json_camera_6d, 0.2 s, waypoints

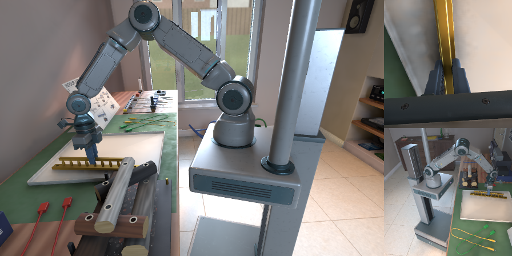R -374 120 763, 2 92 40, 5 -40 91, 12. Base. Camera 461, -2 -91 -41
{"arm": {"position": [-0.374, 0.120, 0.763], "rotation": [-0.998, 0.001, 0.060, 0.055, -0.401, 0.914], "gripper": 0.012}, "base": [0.000, 0.000, 0.000]}

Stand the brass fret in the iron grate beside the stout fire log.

{"arm": {"position": [-0.375, 0.084, 0.747], "rotation": [-0.998, -0.002, 0.059, 0.055, -0.401, 0.914], "gripper": 0.000}, "base": [0.000, 0.000, 0.000]}
